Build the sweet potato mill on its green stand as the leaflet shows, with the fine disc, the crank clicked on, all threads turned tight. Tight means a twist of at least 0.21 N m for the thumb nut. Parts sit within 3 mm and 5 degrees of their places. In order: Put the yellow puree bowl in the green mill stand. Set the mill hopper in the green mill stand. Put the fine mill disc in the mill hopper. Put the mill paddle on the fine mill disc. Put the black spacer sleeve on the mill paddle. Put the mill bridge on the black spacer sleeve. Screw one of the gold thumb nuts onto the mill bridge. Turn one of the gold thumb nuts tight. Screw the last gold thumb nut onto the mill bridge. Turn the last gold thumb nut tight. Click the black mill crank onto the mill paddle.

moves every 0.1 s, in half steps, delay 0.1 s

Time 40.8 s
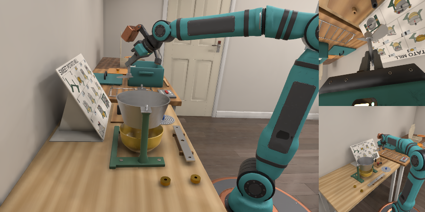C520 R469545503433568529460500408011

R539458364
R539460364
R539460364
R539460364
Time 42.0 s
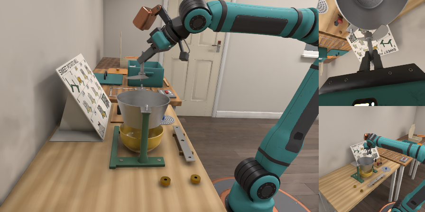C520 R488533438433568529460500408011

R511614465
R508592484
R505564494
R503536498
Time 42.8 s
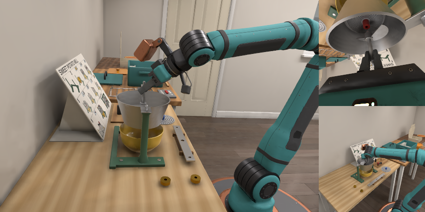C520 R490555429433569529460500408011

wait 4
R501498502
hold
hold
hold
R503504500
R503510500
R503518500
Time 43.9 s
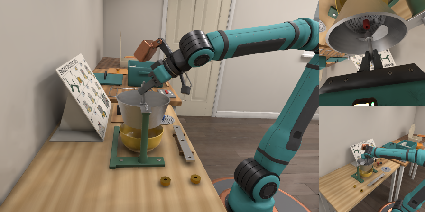C520 R490556430433569529460500408011

R501522502502502499500
R501522502
R503520500
R504516502
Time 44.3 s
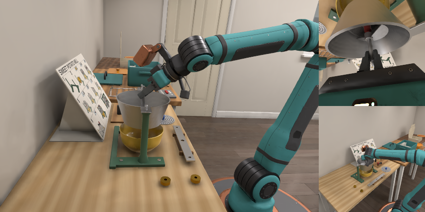C520 R490560430434569530460501408011

R504512502
R504508502
hold
hold
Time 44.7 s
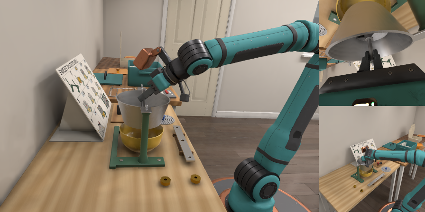C520 R490562430434569530460501409011

hold
R503500500500500500531
hold
hold
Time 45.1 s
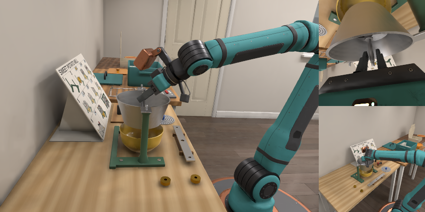C520 R490562430434569530460501409034

hold
R503490500
R503478500
R501452502
R500422503
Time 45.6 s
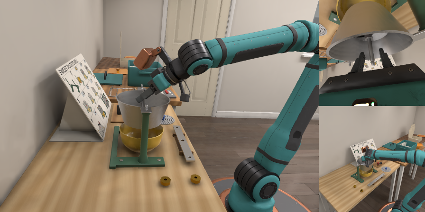C520 R490561430434569530460501409042

R491418524500496497504
R475442558499490496500
R460478594498484494500
R450506614498482494500
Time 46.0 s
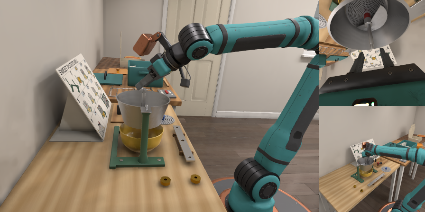C520 R489550433434570528461501408046

R447522623498482494500
R445530627499482496500
R445534627499482496500
R445534627499482496500
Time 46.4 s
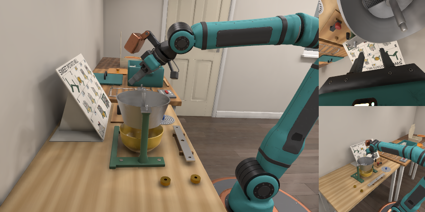C520 R480553452435573520472501404046

R445534627498482494500
R445536627498482494500
R446540626498482494500
R450550621499482496500
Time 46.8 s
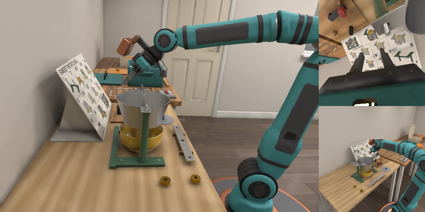C520 R470558473435575512482500402046

R455568608499484496500
R463590592499486496500
R473608567500490497500
R483616545500494497500
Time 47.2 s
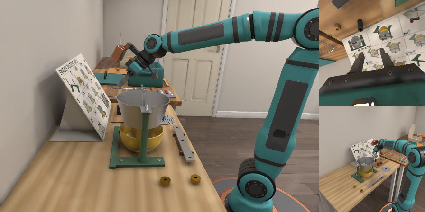C520 R462569491437577505491500400046

R492602523
R497576510
R501546502
R502524499
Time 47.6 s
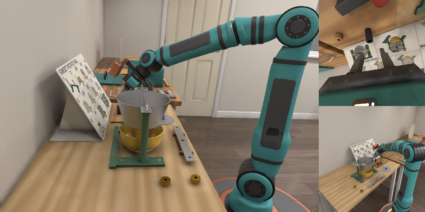C520 R459586497438578503494500400046

hold
hold
hold
hold
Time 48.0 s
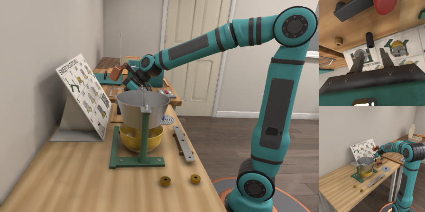C520 R459590497438578504494500400046

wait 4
R502506496
R502518496501500502500
R502536496
R502546499500500503500
R502544499
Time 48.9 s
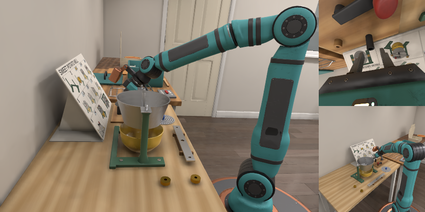C520 R459593497437578504494500400046

R502536499
R502520499
R503510498
hold
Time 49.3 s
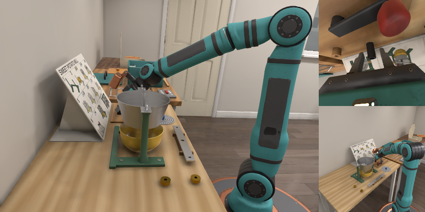C520 R459599497437577504494500400046

R502500499
hold
hold
hold
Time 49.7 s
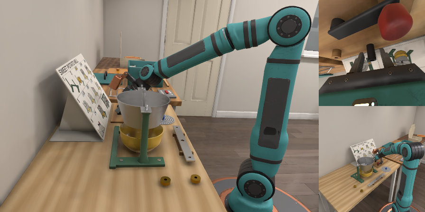C520 R459600497437577504494500400046

R502496499500500500460
R502496499500500500460
R502496499500500500460
R503498498500500500479
R503496498
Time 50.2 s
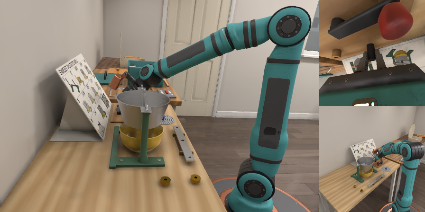C520 R459600497437577504494500400021

R502484499
R502468499
R503436498
R504408495
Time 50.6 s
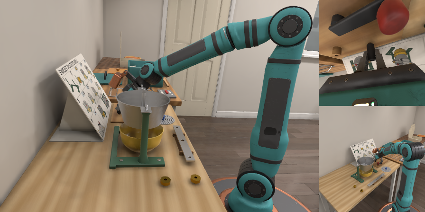C520 R459597497437578503494500400020

R508382487
R512370476502498499500
R521368457
R528374437500496500500
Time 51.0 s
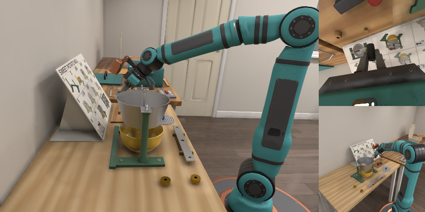C520 R460579495437578503495500400020

R538388417500496500500
R545402402500494500500
R551422390500494500500
R554436381500492500500
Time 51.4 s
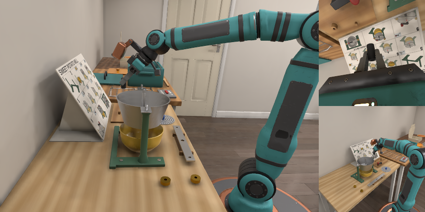C520 R466561481437578502497500400020

R558446376498492501500
R559450375498492501500
R561454373498492501500
R558454373500492500500
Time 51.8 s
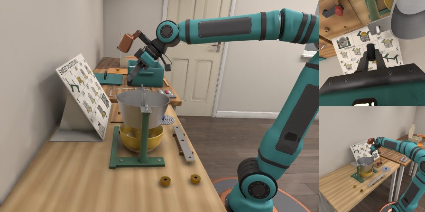C520 R475553461437578500501501400020

R558454373500492500500
R559456375499492498500
R557460381
R551466393497494500500
